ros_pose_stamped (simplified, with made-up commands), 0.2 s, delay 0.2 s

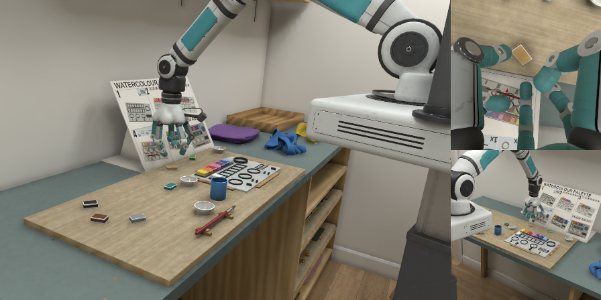R 661 121 76, 0 0 -100, 46 89 0, 36, tips 0 -41 147, 26 -8 108, 11 14 146, -11 15 147, -26 -8 109. Base. Camera -186 875 406, 62 -74 -27, -75 -65 9
pose: {position: {x: 0.6615, y: 0.1209, z: 0.0759}, orientation: {x: -0.237, y: -0.971, z: -0.001, w: 0.002}}
gripper: {position: 0.0357}
thumb: {thumb_x: 0.0000, thumb_y: -0.0412, thumb_z: 0.1465}
index: {index_x: 0.0258, index_y: -0.0084, index_z: 0.1084}
middle: {middle_x: 0.0109, middle_y: 0.0145, middle_z: 0.1463}
ring: {ring_x: -0.0107, ring_y: 0.0148, ring_z: 0.1468}
little: {little_x: -0.0259, little_y: -0.0083, little_z: 0.1086}
base: {forward: 0.0000, left: 0.0000, turn_left: 0.000}

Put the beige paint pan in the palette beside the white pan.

pose: {position: {x: 0.6614, y: 0.1203, z: 0.0393}, orientation: {x: -0.233, y: -0.972, z: 0.003, w: -0.002}}
gripper: {position: 0.0358}
thumb: {thumb_x: 0.0000, thumb_y: -0.0412, thumb_z: 0.1464}
index: {index_x: 0.0254, index_y: -0.0079, index_z: 0.1085}
middle: {middle_x: 0.0103, middle_y: 0.0145, middle_z: 0.1461}
ring: {ring_x: -0.0107, ring_y: 0.0145, ring_z: 0.1468}
little: {little_x: -0.0260, little_y: -0.0083, little_z: 0.1085}
